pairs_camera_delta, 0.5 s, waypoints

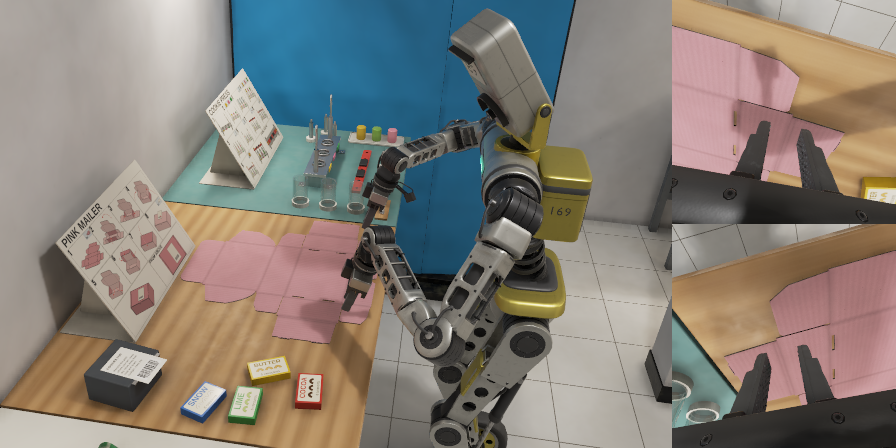R 90 -5 1979, -34 81 47, -16 44 -88, 30. L 29 187 1663, -32 73 60, -16 58 -80, 30. Base. Camera 1099, 3 -85 -52

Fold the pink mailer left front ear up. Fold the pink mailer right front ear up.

R: position x=-3 y=+52 z=+23 rotation rx=-0.1 ry=+0.0 rz=-0.1 | L: position x=-1 y=+45 z=+36 rotation rx=+0.8 ry=+0.2 rz=+0.4 | base forward=+0 left=+0 turn_left=+0.0
